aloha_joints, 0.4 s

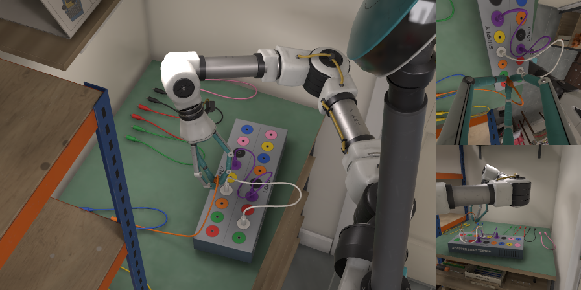R joints 102 59 -85 93 -67 109 68, 460 -250 153, -35 17 -92, -80 45 39, 8, tips 0 -11 197, 9 5 197, -9 5 198. Torso joints 242. Base. Camera 89 587 1486, 24 -56 -79, -92 -39 -1
[1.786, 1.027, -1.490, 1.621, -1.163, 1.902, 1.191, 0.04, 0.000, -0.011, 0.197, 0.009, 0.005, 0.197, -0.009, 0.005, 0.198, 0.242, 0.000, 0.000, 0.000]

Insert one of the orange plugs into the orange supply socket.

[1.709, 1.064, -1.511, 1.668, -1.195, 1.842, 1.184, 0.04, 0.000, 0.003, 0.192, -0.012, -0.006, 0.188, 0.013, -0.007, 0.188, 0.242, 0.000, 0.000, 0.000]
